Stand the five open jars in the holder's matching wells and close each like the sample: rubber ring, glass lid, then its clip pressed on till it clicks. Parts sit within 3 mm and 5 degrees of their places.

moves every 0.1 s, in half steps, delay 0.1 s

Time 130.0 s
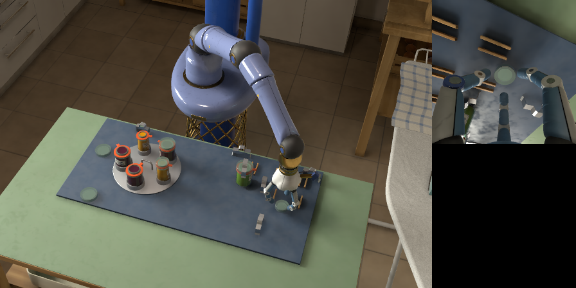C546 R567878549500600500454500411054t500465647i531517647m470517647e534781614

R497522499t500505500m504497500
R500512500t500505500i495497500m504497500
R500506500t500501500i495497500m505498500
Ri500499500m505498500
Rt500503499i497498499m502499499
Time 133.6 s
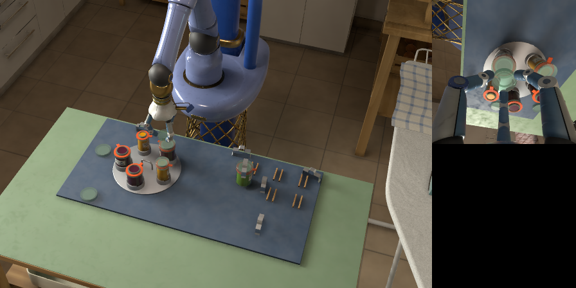C546 R465852601500600499449500414040t500472646i525514646m476513646e491736656

R418510539500502500500
R438512530
R461516521501502502500
R478514511
hold
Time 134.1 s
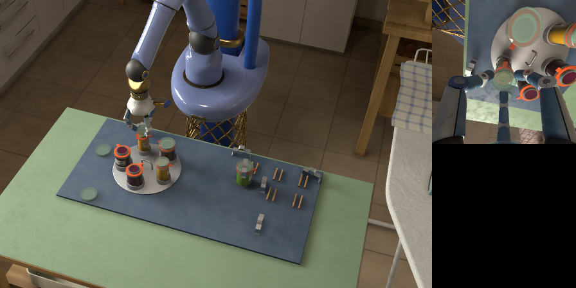C546 R448856610500600500447500415040t500472646i525514646m476513646e484737656

R498502501
hold
hold
hold
R500506500
R499512498
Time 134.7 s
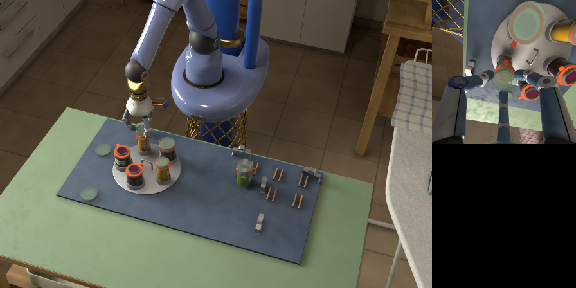C546 R447857610500600500447500415040t500472646i525514646m476513646e484737655

R499516498
R499514498
R500512500
R500510500
hold
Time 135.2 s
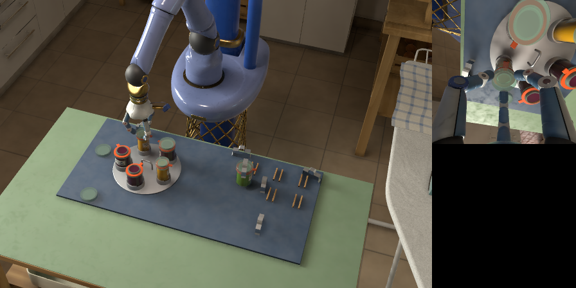C546 R447861610500600500447500415040t500472646i525514646m476513646e482739652

hold
R500502500t500508497i491494496m508496497
Rt500503499i497498499m503498499
Rt500499500i501500500m499500500
Rt500499500i501500500m499500500
Rt500498500i501501500m499501500
Rt500498500i502501500m498501500
Rt500495500i504502500m496503500
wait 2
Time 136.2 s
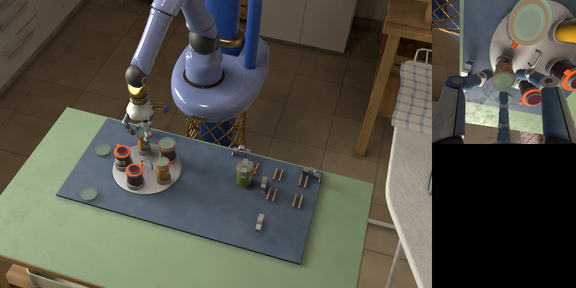C546 R447861610500600500447500415050t500467647i529517647m472516646e482739652

hold
hold
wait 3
R500486500t500494500i505503500m494503500
R496472501
R475466500
